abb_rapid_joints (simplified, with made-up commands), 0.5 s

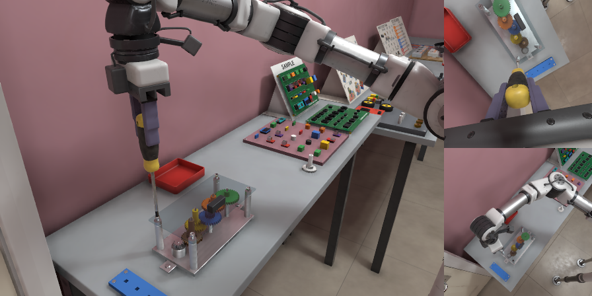R joints -22 108 -80 78 -74 105 16, 491 501 1053, 0 -3 -100, -100 3 0, 31. Torso joints 589. Base. Camera 12 692 1275, 73 -52 -44, -58 -82 1
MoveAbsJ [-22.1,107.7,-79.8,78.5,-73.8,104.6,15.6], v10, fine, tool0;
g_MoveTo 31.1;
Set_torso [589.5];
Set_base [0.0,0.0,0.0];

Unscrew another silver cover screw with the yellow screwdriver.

MoveAbsJ [-22.2,105.7,-77.6,79.8,-76.7,105.7,-53.2], v20, fine, tool0;
g_MoveTo 21.6;
Set_torso [590.4];
